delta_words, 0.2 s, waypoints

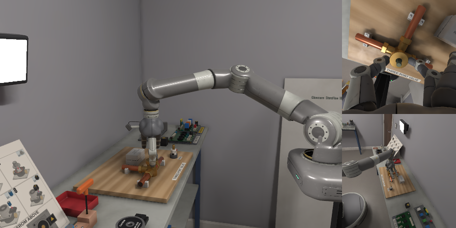R -81 422 1091, 0 100 0, -11 0 99, 47, tips 0 -36 176, 30 124 157, 0 34 178, -30 123 159. Base. Camera 1379, 0 21 98, 100 1 0

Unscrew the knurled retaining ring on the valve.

R right 0 ccw 13 close 18t500529489i500493506m500457481r500492506 B500500500
